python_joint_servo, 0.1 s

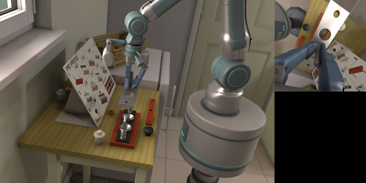R joints -17 11 121 0 48 96, 434 124 220, 0 0 -100, 98 20 0, 11. Torso joints 170. Base. Camera 348 1070 710, 5 -88 -47, -99 -11 11
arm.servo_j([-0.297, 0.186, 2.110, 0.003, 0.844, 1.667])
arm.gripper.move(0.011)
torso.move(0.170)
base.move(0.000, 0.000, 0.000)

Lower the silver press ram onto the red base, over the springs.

arm.servo_j([-0.296, 0.193, 2.133, -0.008, 0.813, 1.688])
arm.gripper.move(0.000)
